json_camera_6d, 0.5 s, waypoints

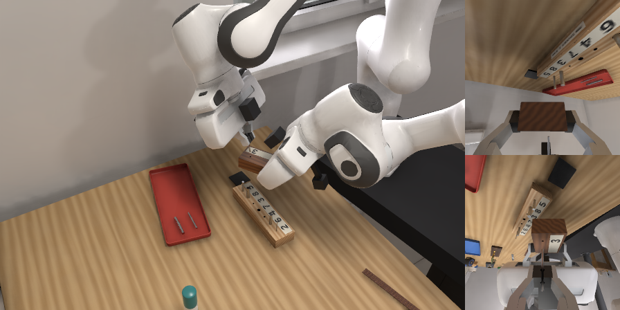R 32 -38 923, 43 82 39, 49 -57 66, 2. L 86 19 946, -51 42 75, -49 57 -66, 50. Camera 1554, 0 -75 -66
{"right": {"position": [0.032, -0.038, 0.923], "rotation": [-0.758, 0.091, 0.646, 0.492, -0.571, 0.657], "gripper": 0.002}, "left": {"position": [0.086, 0.019, 0.946], "rotation": [0.706, 0.703, 0.088, -0.488, 0.573, -0.658], "gripper": 0.050}}

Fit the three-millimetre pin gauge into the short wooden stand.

{"right": {"position": [0.034, -0.027, 0.931], "rotation": [-0.758, 0.091, 0.646, 0.492, -0.571, 0.657], "gripper": 0.000}, "left": {"position": [0.086, 0.019, 0.946], "rotation": [0.706, 0.703, 0.089, -0.488, 0.573, -0.658], "gripper": 0.040}}
